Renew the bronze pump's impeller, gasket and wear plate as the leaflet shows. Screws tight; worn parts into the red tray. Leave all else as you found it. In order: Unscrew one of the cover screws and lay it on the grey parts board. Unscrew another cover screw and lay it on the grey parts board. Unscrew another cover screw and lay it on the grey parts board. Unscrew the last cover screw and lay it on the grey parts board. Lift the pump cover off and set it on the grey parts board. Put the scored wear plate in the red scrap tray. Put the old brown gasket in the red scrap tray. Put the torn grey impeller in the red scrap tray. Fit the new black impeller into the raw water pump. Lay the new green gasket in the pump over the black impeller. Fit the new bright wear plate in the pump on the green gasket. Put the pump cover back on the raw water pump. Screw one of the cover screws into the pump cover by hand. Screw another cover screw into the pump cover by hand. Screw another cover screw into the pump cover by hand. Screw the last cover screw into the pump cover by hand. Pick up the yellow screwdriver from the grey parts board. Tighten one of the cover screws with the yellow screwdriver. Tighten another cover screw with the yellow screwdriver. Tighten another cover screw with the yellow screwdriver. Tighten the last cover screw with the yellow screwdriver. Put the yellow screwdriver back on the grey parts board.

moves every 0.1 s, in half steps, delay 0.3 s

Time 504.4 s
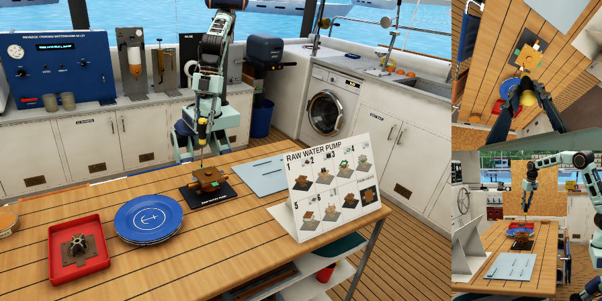C529 R483610490496595469599499486032e496535598

R525500490500410500500
R525500488500410500500e490526445
R525502486500410498500e490532437
R525502488500412498500e486538433
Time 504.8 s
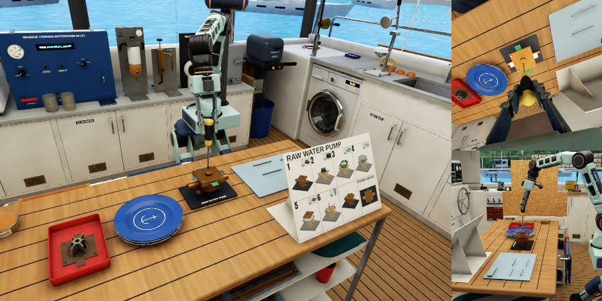C529 R488610488516595473586500551032e491537591

R523502488498418500500
R517514491498440500500
R510524495500464500500
R504518498
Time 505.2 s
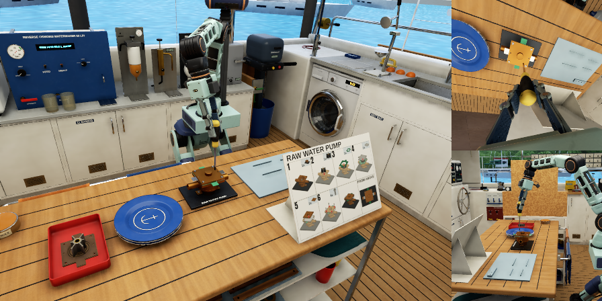C529 R494610485530595490536499593032e489545577

R502506500
R500500502498500500500
hold
hold
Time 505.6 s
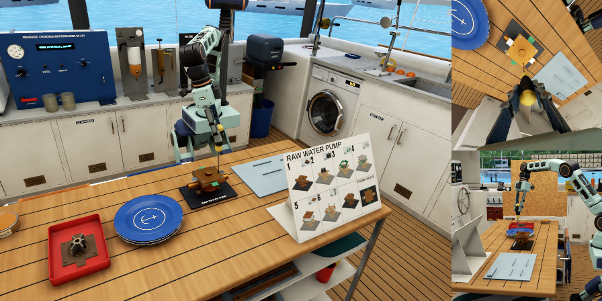C529 R496613484531595497513499599032e488548573

R518500495502500504500
R531500490502500506500
R527504490
hold
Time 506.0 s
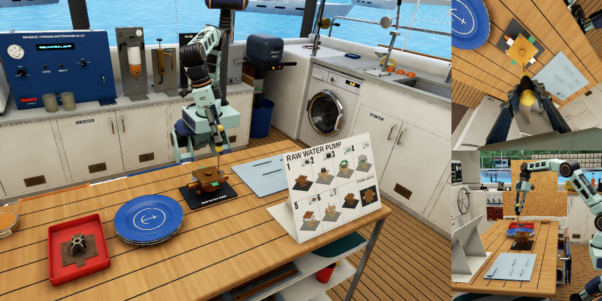C529 R496614484531595496513499599032e489548573

R498504500
R498504502
R500506500
R500506500
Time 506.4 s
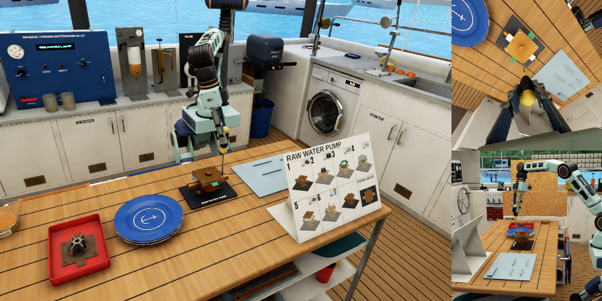C529 R500614482529596497513499599032e490549572

R500508500
R500508500500502500500
R502506500500520500500
R502506500500542500500
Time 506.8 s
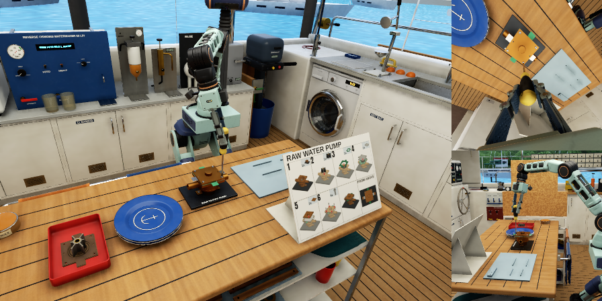C529 R500616483529596497513499599032e490549572

R502506502500558500500
R500506502502568500500
R500506500502570500500
R502506500502570500500
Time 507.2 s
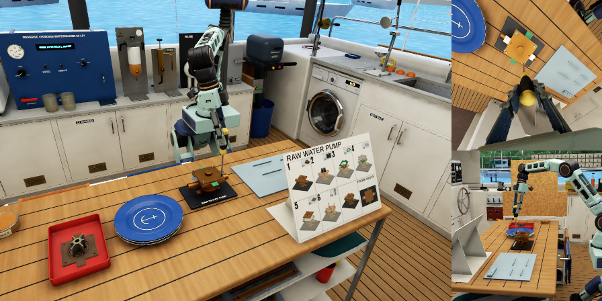C529 R501616483527596491533499594032e492545577

R502504502502570500500
R502504502502570500500e532490528
R502504502502570498500
R502504502502570498500
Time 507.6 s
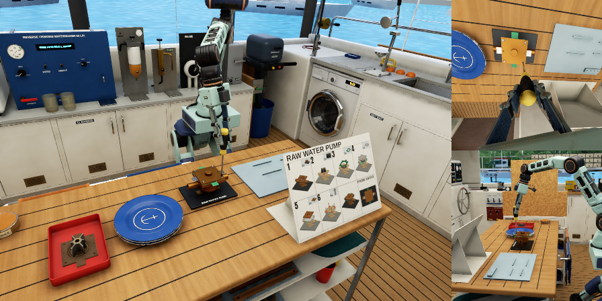C529 R501616483519596478576499565032e497540586

R502504502502572498500
R504504500504570498500
R504504500504562498500
R504504500502550498500
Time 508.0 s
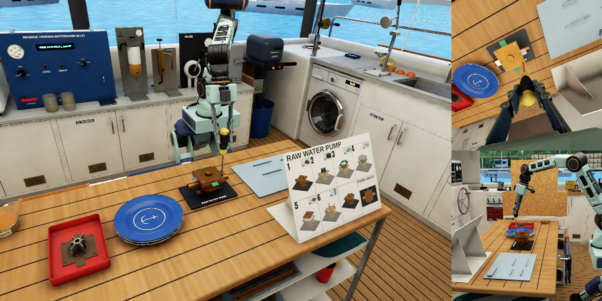C529 R501616483506595471598500520032e503539591

R502504500502528498500
R502504500
hold
hold
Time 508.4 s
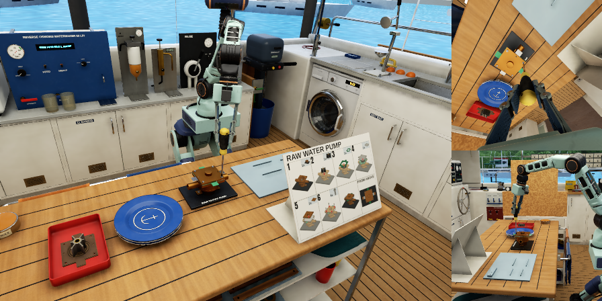C529 R501616483495596471598500481032e509541591

R502504500500522498500
R502504500500540498500
R504504500500544498500
R504504500500538498500
